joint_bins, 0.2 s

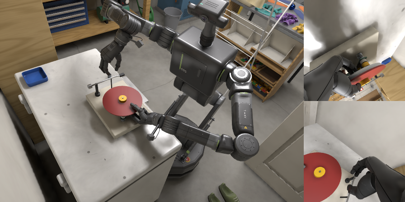R joints 127 59 -89 124 -97 95 -106, 428 -234 1079, 0 0 -100, 98 -19 0, 30, tips 15 24 124, 24 69 125, 6 69 125, -10 40 66, -22 39 59. L joints 79 38 -86 109 113 -27 139, 445 -81 954, 4 -97 25, -1 24 97, 26, tips 15 -26 124, 24 -66 126, 6 -68 125, -10 -40 66, -21 -39 59. Torso joints 224. Base. Camera 914 362 1756, -54 -38 -75, -67 74 10

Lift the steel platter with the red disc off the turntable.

128 128 128 128 128 128 128 79 128 128 128 128 128 128 128 128 128 128 128 128 128 128 128 128 128 128 128 128 128 128 48 128 127 128 128 130 127 128 129 128 128 128 128 128 128 128 128 128 128 128
